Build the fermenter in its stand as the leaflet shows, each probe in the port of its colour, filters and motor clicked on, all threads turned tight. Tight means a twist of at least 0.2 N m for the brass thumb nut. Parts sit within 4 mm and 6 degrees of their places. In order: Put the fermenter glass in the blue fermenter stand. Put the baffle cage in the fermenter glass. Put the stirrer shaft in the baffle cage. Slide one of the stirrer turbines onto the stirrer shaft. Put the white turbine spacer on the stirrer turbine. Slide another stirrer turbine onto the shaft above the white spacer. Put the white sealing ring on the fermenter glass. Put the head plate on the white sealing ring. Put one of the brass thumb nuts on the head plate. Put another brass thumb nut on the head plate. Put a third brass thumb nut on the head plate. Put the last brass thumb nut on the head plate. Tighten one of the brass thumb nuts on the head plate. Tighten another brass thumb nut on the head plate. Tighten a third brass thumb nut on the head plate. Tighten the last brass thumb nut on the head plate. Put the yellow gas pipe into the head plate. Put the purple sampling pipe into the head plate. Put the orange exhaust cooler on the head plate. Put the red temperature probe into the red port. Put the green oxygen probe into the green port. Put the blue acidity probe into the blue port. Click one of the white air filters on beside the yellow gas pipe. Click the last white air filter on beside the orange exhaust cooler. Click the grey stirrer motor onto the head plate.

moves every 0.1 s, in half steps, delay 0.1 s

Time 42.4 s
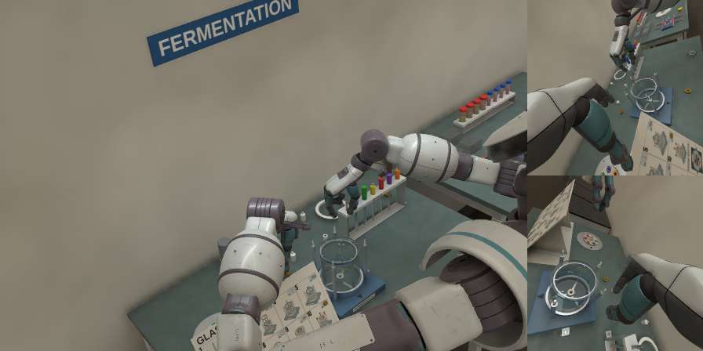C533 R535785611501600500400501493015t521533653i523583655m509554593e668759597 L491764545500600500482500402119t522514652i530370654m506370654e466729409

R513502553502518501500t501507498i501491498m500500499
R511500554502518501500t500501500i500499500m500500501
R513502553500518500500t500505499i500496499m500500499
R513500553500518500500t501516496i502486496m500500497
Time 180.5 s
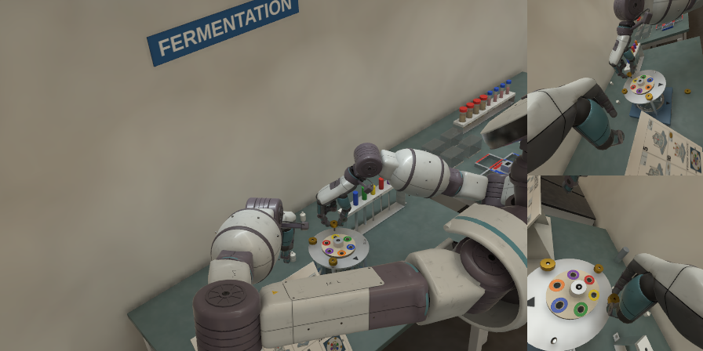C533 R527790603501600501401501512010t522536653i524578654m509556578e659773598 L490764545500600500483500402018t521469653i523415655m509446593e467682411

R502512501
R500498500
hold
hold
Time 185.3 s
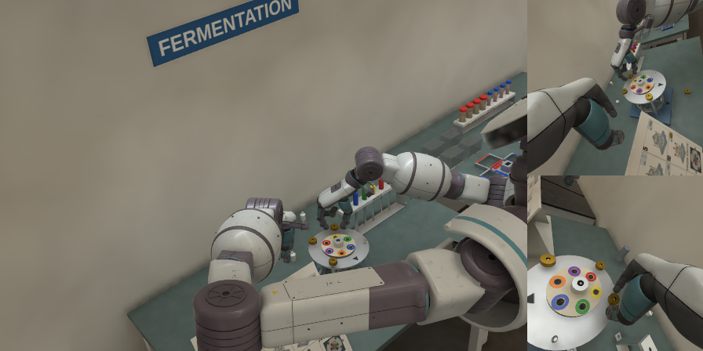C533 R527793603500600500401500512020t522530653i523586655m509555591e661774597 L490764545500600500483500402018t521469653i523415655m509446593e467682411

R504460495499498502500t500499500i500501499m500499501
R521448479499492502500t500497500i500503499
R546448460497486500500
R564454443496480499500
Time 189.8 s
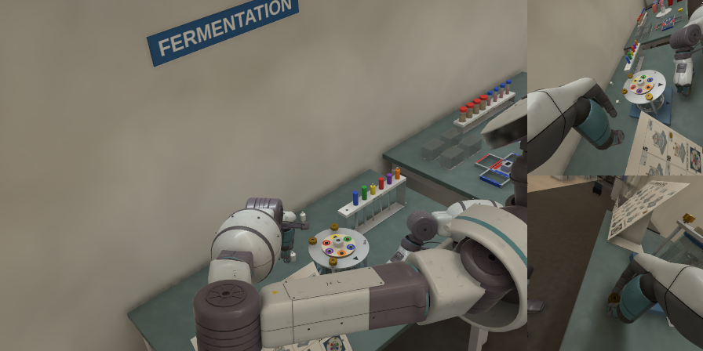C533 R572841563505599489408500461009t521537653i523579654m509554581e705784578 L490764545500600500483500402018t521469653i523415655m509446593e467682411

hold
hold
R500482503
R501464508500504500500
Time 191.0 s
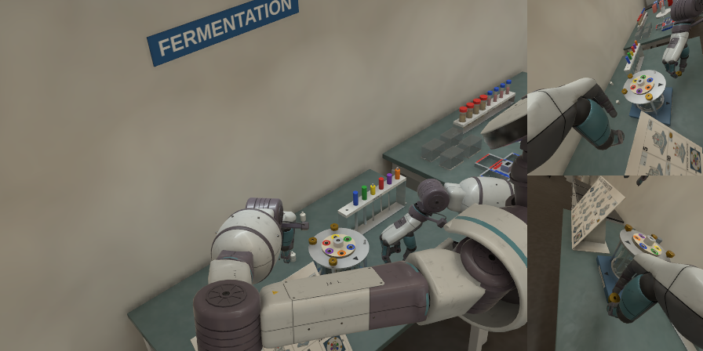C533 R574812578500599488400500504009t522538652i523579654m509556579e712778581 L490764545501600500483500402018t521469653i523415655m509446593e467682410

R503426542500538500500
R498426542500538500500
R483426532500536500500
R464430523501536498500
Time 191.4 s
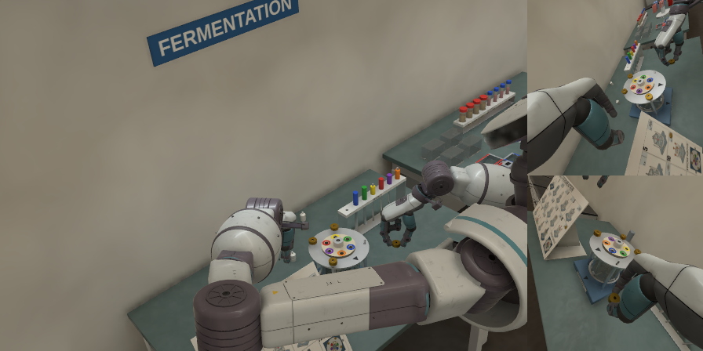C533 R574796586497599488405500530009t522538652i524579654m509556579e710777584 L490764545500600500483500402018t521469653i523415655m509446593e467682411

R445440508503536500500
R431452497503538500500
R423462486501538498500
R422470483501534498500
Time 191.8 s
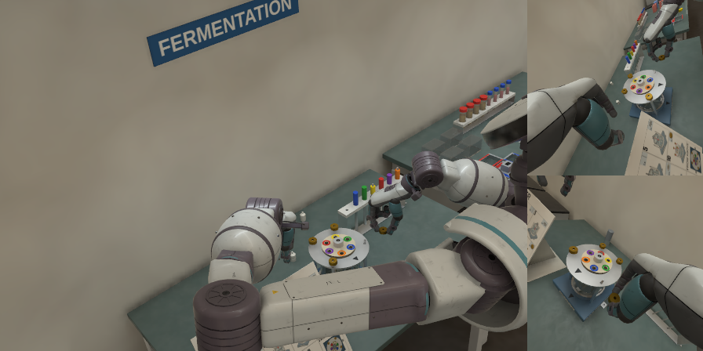C533 R561786587494599489416501555009t522538652i524579654m509556579e689783585 L490764545500600499483499402018t521469653i523415655m509446593e467682411

R432486483501528498500
R447506487502520501500
R469520491502510501500
R488522496
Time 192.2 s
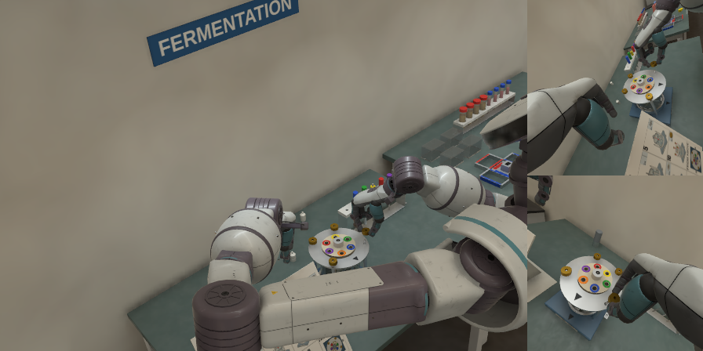C533 R550786584492599490425501567009t522538652i524579654m509556579e674788583 L490765545501600499483500402018t521469653i523415655m509446593e467682411

R500516500t502510498i501491498
Rt501505499i500495499
Rt501504500i500496499
Rt501504499
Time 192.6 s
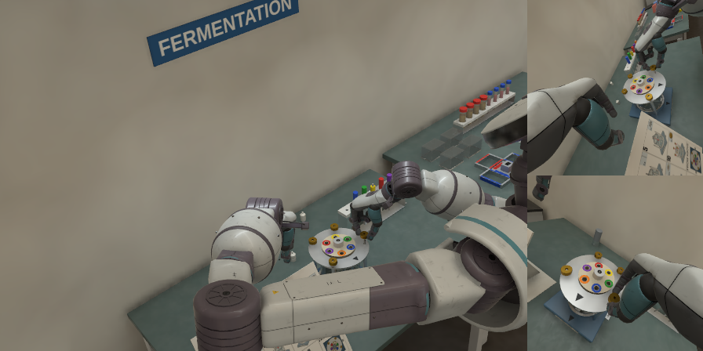C533 R550788584492599491425500567010t522537653i523580655m509556579e675789582 L490764545500600500483500402018t521469653i523415655m509446593e467682411

hold
R501504498500500497500t501506499i501494499m500500501
R502508497498500496500
R500510497
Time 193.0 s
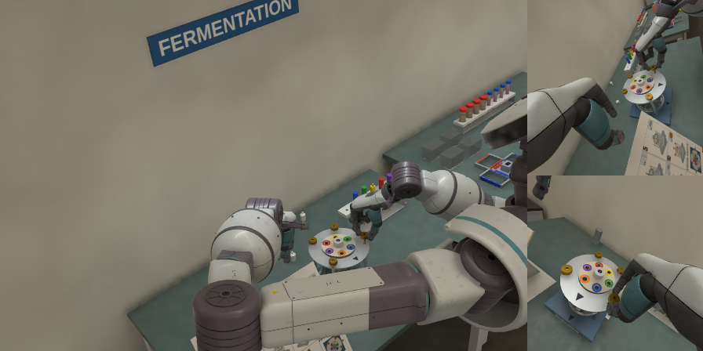C533 R550789584494599490425502567010t522537653i523580655m509556580e674789582 L490764545500600500483500402018t521469653i523415655m509446593e467682410

R500510497498500499500
R500510500
R500510500
R500512500
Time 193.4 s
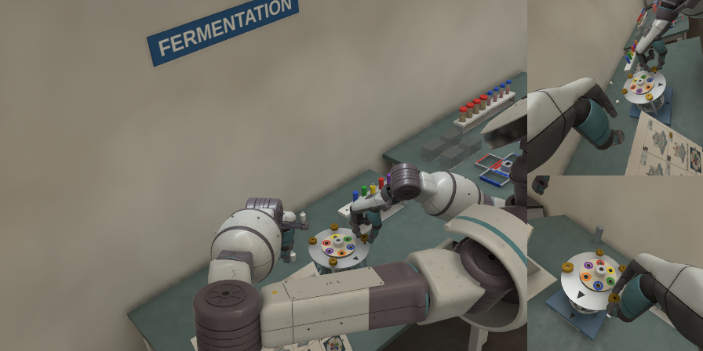C533 R550791583494599490425503567010t522538653i523580655m509556580e675789582 L490764545500600500483500402018t521469653i523415655m509446593e467682411

R500512500
R500512500
R500510500
hold
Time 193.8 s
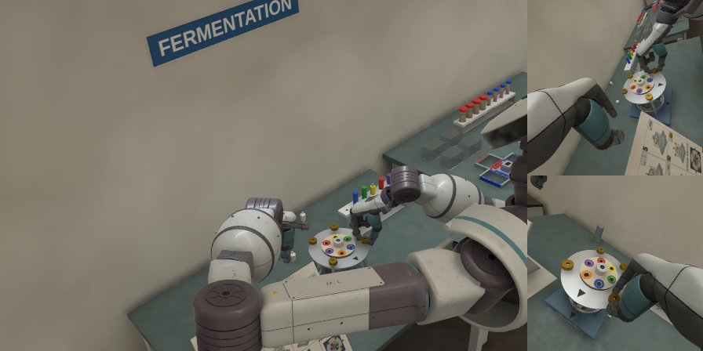C533 R550793584494599490425502567010t522538653i523580655m509556580e676790581 L490764545500600500483500402018t521469653i523415655m509446593e467682411

R500500500t501507498i501492498
Rt501508498i501491498m500500499
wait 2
Ri501492498
hold
R500500497t501505499i501494499
Rt500502500i500498500
Rt500499500i500501500
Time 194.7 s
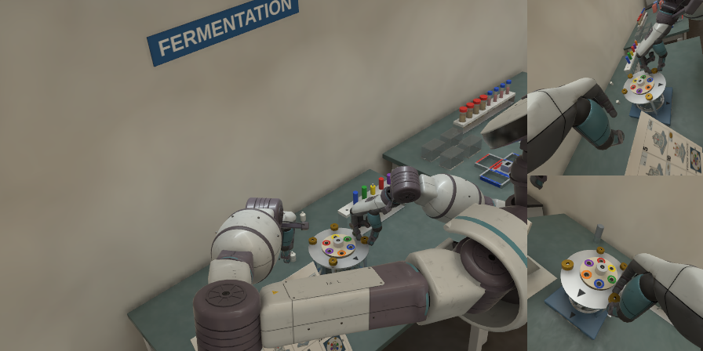C533 R550793583494599490425502567011t522537653i523581655m509556579e676790581 L490764545500600500483500402018t521469653i523415655m509446593e467682411

hold
Rt500499500
Rt500499500i500501500
Rt501496500i500503500
Rt500495500i499505499m500499505
Ri500503499m500500507
Ri500501500m500500507
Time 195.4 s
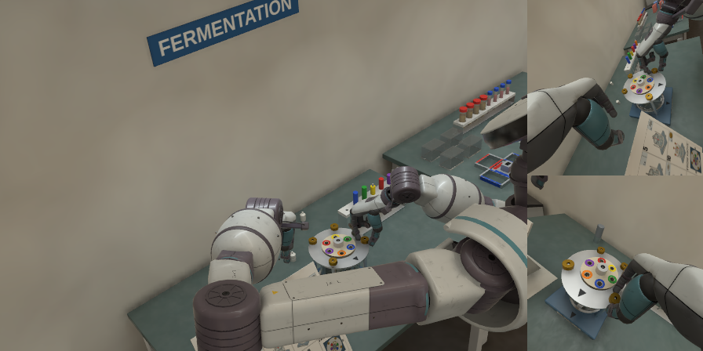C533 R550793583494599490425502567017t522532653i522585655m509555582e676790581 L490764545500600500483500402018t521469653i523415655m509446593e467682411

Rt500499500m499500507
Rm499499506
hold
Rm500500503
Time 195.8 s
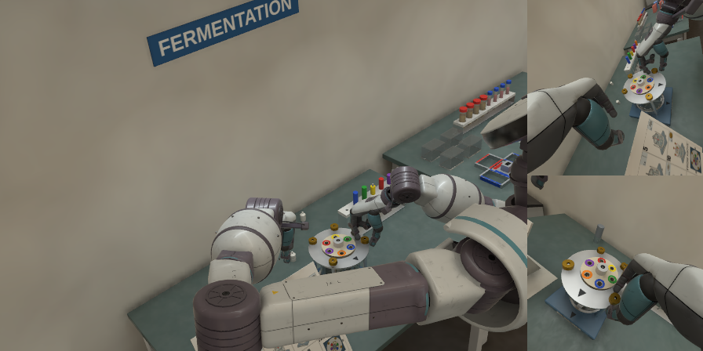C533 R550793583494599490425502567018t522531653i523586655m508554590e676790581 L490764545500600500483500402018t521469653i523415655m509446593e467682411

hold
hold
Le500512497
Le498528496
Le499536489
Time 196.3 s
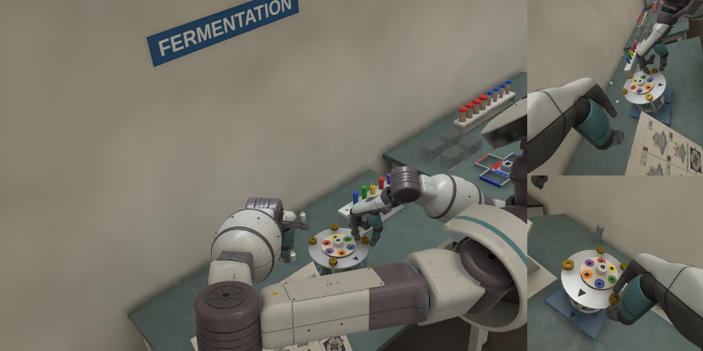C533 R550793583494599490425502567018t522531653i523586655m508554592e676790581 L490764545500600500483500402018t521469653i523415655m509446593e467685410

Le499536492
Le500530490
Le499530494
Le499530494
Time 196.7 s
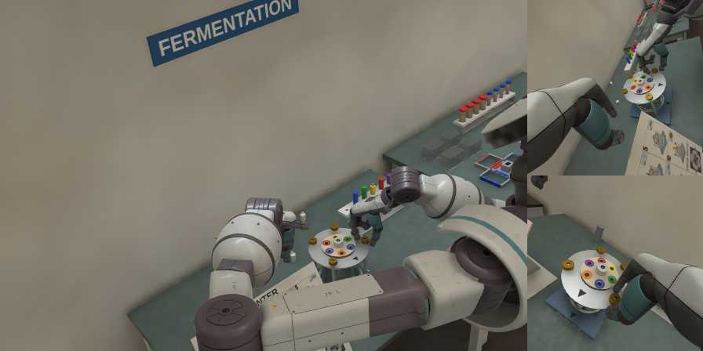C533 R550793583494599490425503567018t522531653i523586655m508554592e676790581 L490765545501600499483500402018t521469653i523415655m509446593e467692409

Le500528497
L498500499e501530496
Le501528496
Le501528498
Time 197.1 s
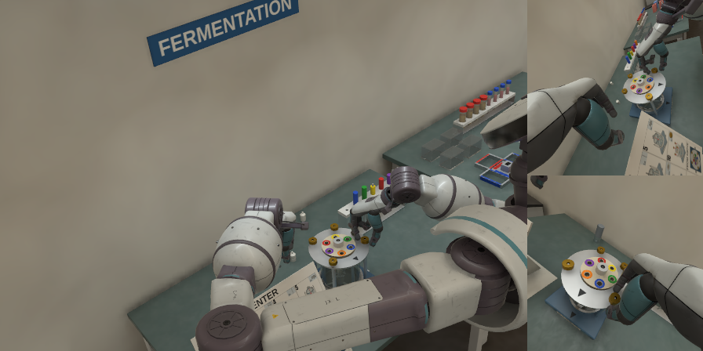C533 R550792583494599490425502567018t522531653i523586655m508554592e676790581 L490764545500600500483500402018t521469653i523415655m509446593e467697408

Le501528498
Le502528497
Le502530497
Le501528498
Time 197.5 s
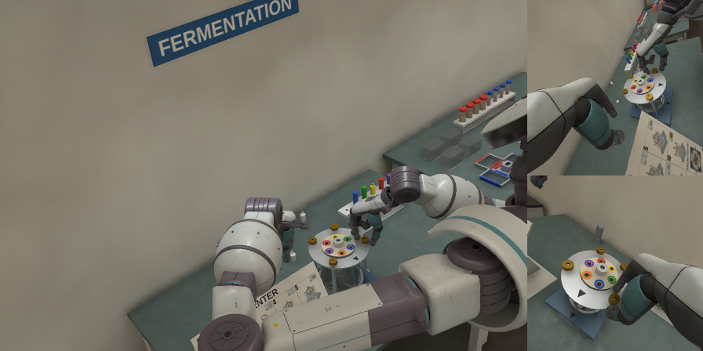C533 R550793583494599490425502567018t522531653i523586655m508554592e676790581 L490764545501600500483500402018t521469653i523415655m509446593e467703407

Le502526501
Le503528500
L500500500e503530500
Le503530500
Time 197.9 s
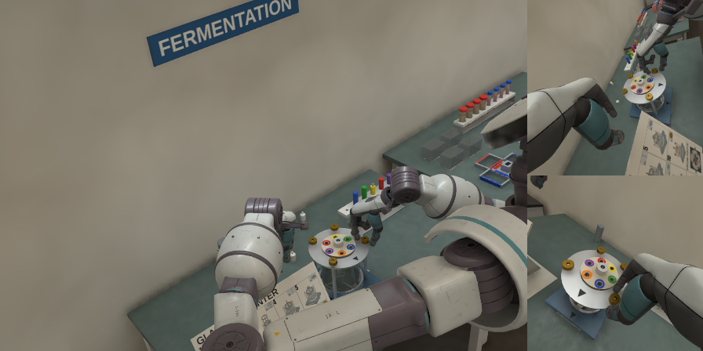C533 R550793583494599490425502567018t522531653i523586655m508554592e676790581 L490764545501600500483500402018t521469653i523415655m509446593e468709407

Le503528502
Le504530501
Le504532501
Le505534504
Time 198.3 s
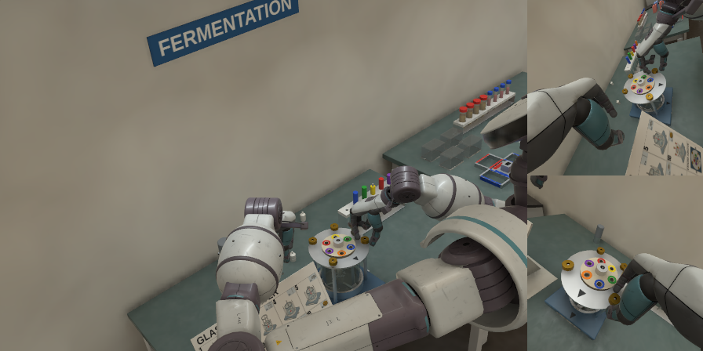C533 R550793583494599490425502567018t522531653i523586655m508554592e676790581 L490764545501600500483500402018t521469653i523415655m509446593e469715407

Le505534504
Le506534505
Le506536505
Le508536503
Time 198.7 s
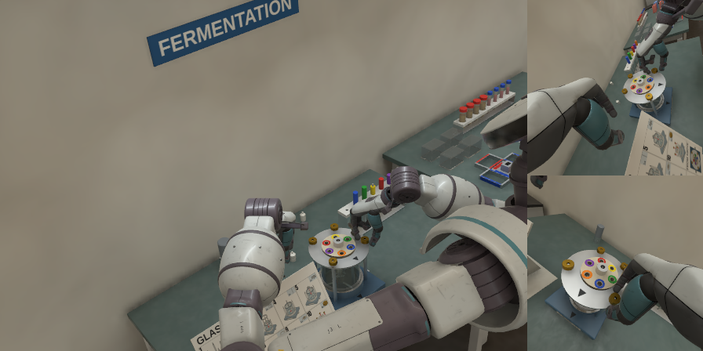C533 R550793583494599490425502567018t522531653i523586655m508554592e676790581 L490764545501600500483500402018t521469653i523415655m509446593e470722408

Le508540506
Le510540507
L500502500499500502500
hold
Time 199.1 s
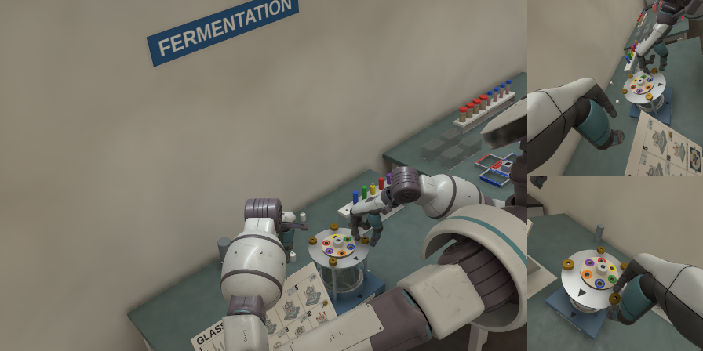C533 R550793583494599490425502567018t522531653i523586655m508554592e676790581 L490764545501600500483500402018t521469653i523415655m509446593e471729409

L500500500
hold
hold
R500480500
R500460500
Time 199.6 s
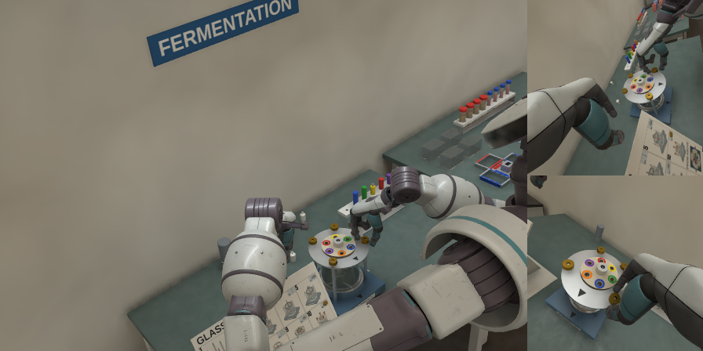C533 R550793583494599490425503567018t522531653i523586655m508554592e675790581 L490764545500600499483499402018t521469653i523415655m509446593e471729409

R499452502500492500500
R499462502501482498500
R499476502501472498500
R499490502503464500500
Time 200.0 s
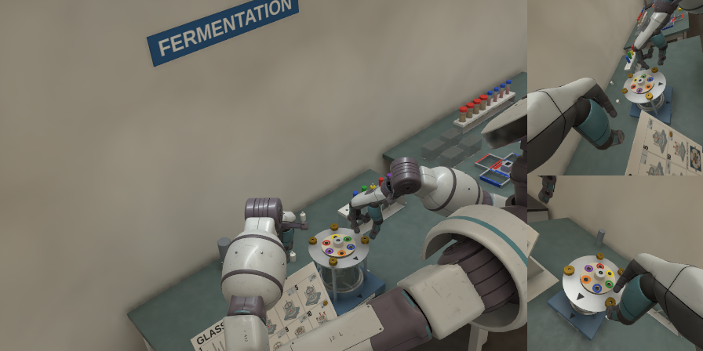C533 R550784584495599490420502560018t522531653i523586655m508554592e673786586 L490764545500600499483499402018t521469653i523415655m509446593e471729409

R499500502503460500500
R500502500502460501500
R500502500500462500500
R500504500500462500500
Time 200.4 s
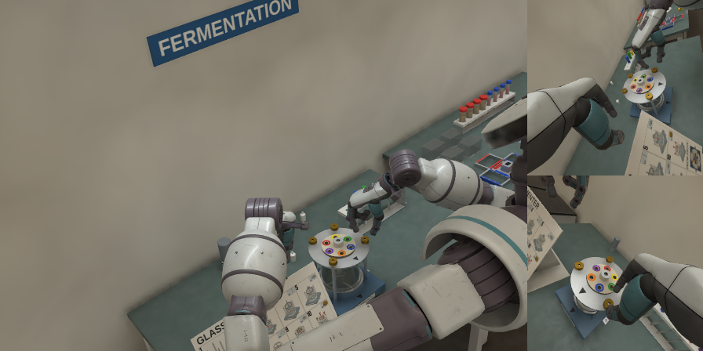C533 R550784584498600492407502536018t522531653i523586655m508554592e677782590 L490764545500600499483499402018t521469653i523415655m509446593e471729409

R497502500502460501500
R499502502502460501500 L500502503
R500500500502462501500 L504506511500494500500
R500502500502462501500 L510512523500486500500
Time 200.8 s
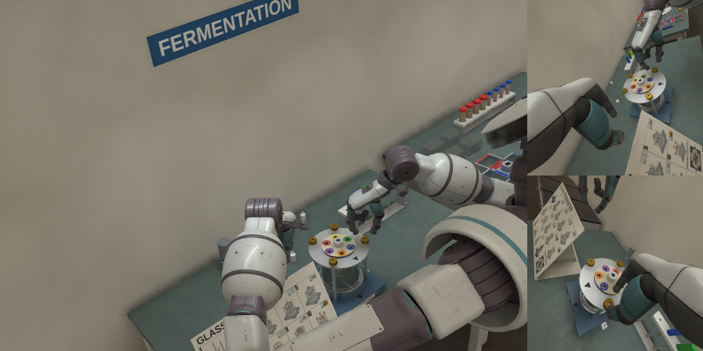C533 R550784584500600493400501509018t522531653i523586655m508554592e678777593 L490765545500600499483499401018t521469653i523415655m509446593e471730410

R500502500502462501500 L517520541500476500500
R499502502502462501500 L521526554502470501500
R499502502502462501500 L527530564502466501500
R499502502502460501500 L527530566502464501500
